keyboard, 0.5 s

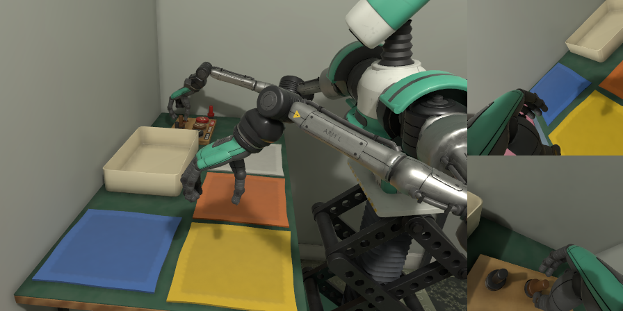R -197 492 1354, 1 100 1, -93 1 37, 34, tips 15 22 124, 24 71 126, 7 71 125, -10 40 64, -21 39 58. L -17 361 572, -1 100 -1, 96 1 -27, 60, tips 15 -10 124, 21 -85 125, 4 -85 125, -12 -85 122, -27 -87 109. Base. Camera 557, 2 44 90, 100 -4 0

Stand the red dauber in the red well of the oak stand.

R> r13 x1 ring 0 1 1
